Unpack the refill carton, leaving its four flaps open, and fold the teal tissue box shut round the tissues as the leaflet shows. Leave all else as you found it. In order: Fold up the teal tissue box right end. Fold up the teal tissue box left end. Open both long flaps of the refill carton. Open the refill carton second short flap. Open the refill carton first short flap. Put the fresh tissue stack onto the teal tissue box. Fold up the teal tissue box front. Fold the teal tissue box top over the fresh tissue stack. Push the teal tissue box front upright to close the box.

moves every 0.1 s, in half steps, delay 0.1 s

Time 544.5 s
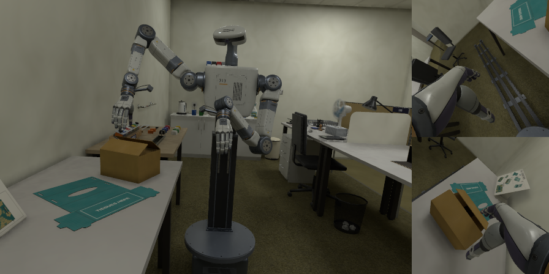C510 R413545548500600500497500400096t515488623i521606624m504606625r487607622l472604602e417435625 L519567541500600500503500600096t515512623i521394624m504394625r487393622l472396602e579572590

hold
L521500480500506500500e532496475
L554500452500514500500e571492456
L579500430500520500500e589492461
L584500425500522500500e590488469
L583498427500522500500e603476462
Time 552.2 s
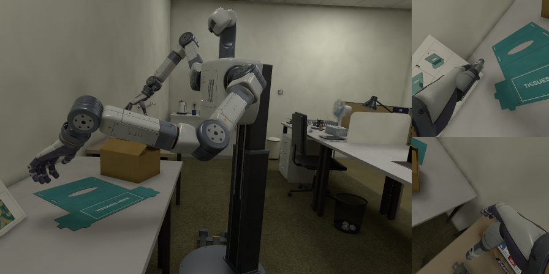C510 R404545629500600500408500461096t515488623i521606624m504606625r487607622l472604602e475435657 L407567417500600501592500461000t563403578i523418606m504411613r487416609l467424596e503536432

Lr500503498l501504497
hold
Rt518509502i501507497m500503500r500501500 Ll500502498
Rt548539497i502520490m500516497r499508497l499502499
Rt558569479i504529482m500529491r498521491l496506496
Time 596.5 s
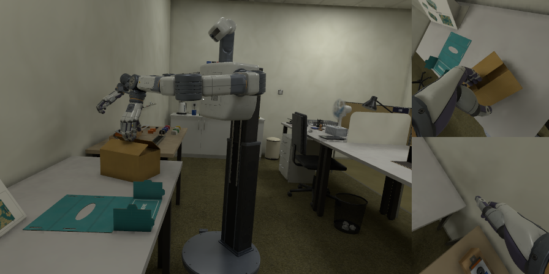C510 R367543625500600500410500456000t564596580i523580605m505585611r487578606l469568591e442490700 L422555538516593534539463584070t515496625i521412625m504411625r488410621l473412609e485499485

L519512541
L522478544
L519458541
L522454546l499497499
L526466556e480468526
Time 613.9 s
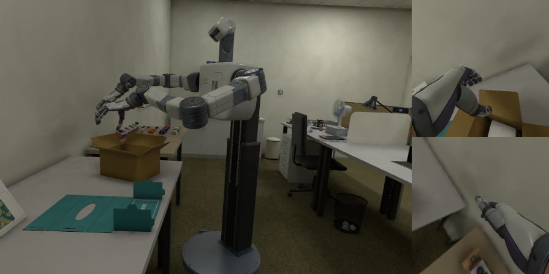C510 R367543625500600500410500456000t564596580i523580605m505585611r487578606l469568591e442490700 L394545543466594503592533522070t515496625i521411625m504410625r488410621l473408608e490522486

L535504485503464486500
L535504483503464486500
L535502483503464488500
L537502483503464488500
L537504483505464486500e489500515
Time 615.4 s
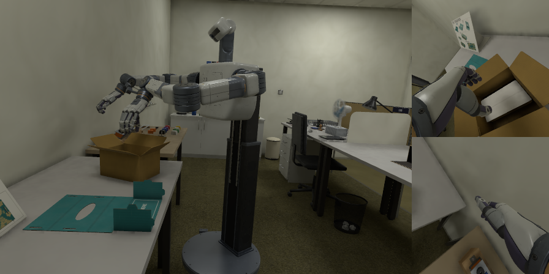C510 R367543625500600500410500456000t564596580i523580605m505585611r487578606l469568591e442490700 L421548530498600497542504590070t515496625i521411625m504410625r488410621l473408608e483508489

Lt500501500i500499500
Lt500504500i501495500m500498500r500507499l500502501
Lt500510500i502489501m501492501r500531490l502520503
Lt500514499i502489500m502487500r502547466l506545490
Lt500512498i502490498m502487499r502537451l507550464
Lm501491499r502516459l503528451
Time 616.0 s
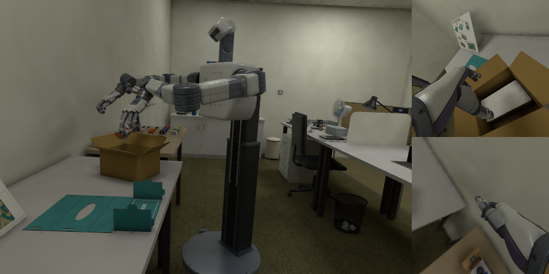C510 R367543625500600500410500456000t564596580i523580605m505585611r487578606l469568591e442490700 L421548530498600497543504590094t515508624i523399626m506400626r489453598l477446605e483508489

Ll501506467
Ll499497485
Lr500500498l500499496
Ll500499498
hold
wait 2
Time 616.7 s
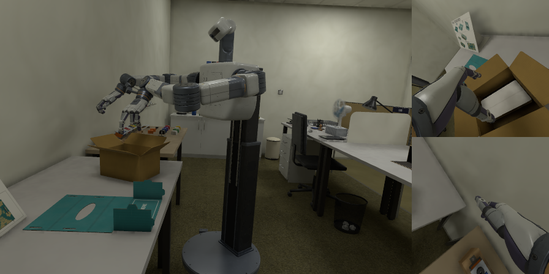C510 R367543625500600500410500456000t564596580i523580605m505585611r487578606l469568591e442490700 L421548530498600497543504590096t515512623i523398625m506393625r490460566l478461560e483508489

L498540500500498500500t500498501i500498500m500502501e500494498
L498580500e498488498
L500594498500498500500m500502500e500506502
L500590498e502526506
L500586500502498500500
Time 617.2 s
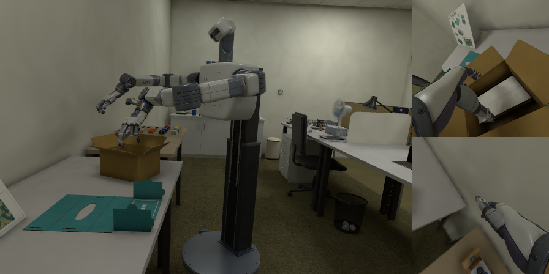C510 R367543625500600500410500456000t564596580i523580605m505585611r487578606l469568591e442490700 L421563530499600496542504591096t515511624i523396625m506396625r490460566l478461560e483508489

L500580500
L500576500
L500570500
L500558500
L500546500e501518510
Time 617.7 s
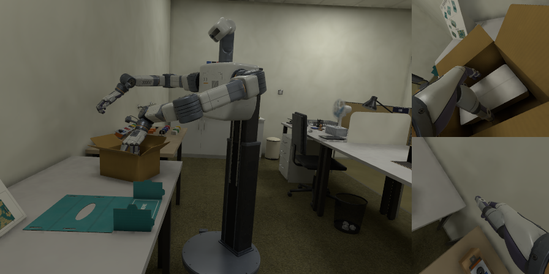C510 R367543625500600500410500456000t564596580i523580605m505585611r487578606l469568591e442490700 L421584530499600497541503591096t515510624i523396625m506396625r490460566l478461560e485519492

L500526500
hold
hold
L500500500
Lt500495501i500506501m500506500
Lt500489501i500514501m500512500
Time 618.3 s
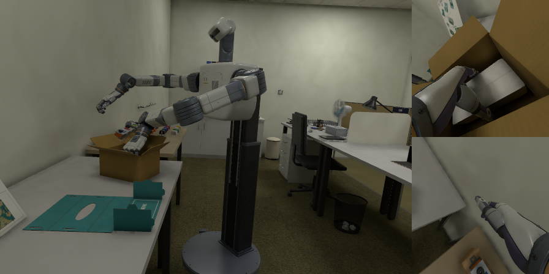C510 R367543625500600500410500456000t564596580i523580605m505585611r487578606l469568591e442490700 L421588530499600497541503591096t515510624i523397625m506396625r490460566l478461560e485521493

Lt500487500i500510500m500512500
Lt500498501i500498500m500499500l501500499
Lt500494502i500498501m500498500r500499498l501500498
Lt500489503i500502502m500502501r500500497l501500497
Li500506502r500500497
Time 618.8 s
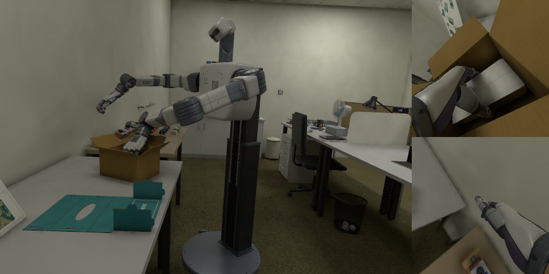C510 R367543625500600500410500456000t564596580i523580605m505585611r487578606l469568591e442490700 L421588530498600497541503591087t515503625i524401626m506402625r490460565l479461559e485521493

Lt501490501i499509501m500506500r500500497l501500497
Lm500505500r500500497
Lr500500497l500500498
Lt500491501m500505500r500500497l500500498
L500496500
L500472500t500491501i500505501m500505500r500499497l500499498
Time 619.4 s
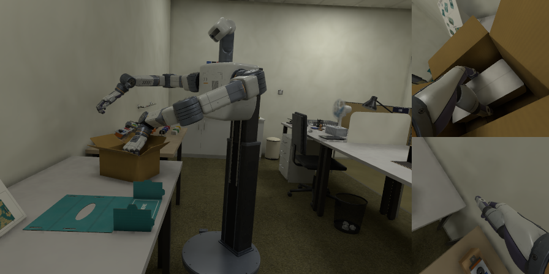C510 R367543625500600500410500456000t564596580i523580605m505585611r487578606l469568591e442490700 L421588530498600497541503591080t515500626i523405626m506405626r490460560l479461554e485521493

L500444500
L500418500e495458484
L500400500i500505500r500499499l500499499e493450485
L500392500e491444487
L500394500e489430489
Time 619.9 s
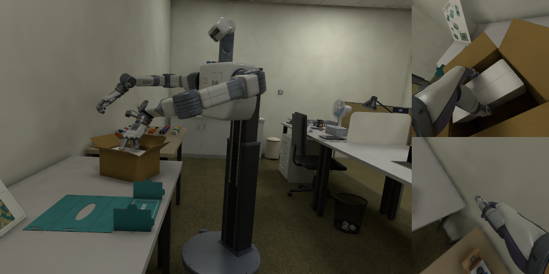C510 R367543625500600500410500456000t564596580i523580605m505585611r487578606l469568591e442490700 L421572530498600497541503591079t515500626i523406626m506406626r490459557l478459552e484514490

L500392500t500490501m500505500r499499499l500499499e487398491
L500396498500502500500e491380491
L507414481500508500500e511394481
Re500500500 L515436461500516500500
L523466434500526500500
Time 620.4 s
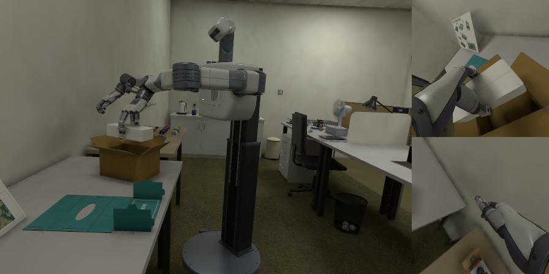C510 R367543625500600500410500456000t564596580i523580605m505585611r487578606l469568591e442491700 L421546529498600497543504590078t515499626i523406626m506406626r490458556l478458551e483489487

L530488415500532500500
L535500405500536498500
L533500407500538500500
L533500407500538500500
L535500407500538500500
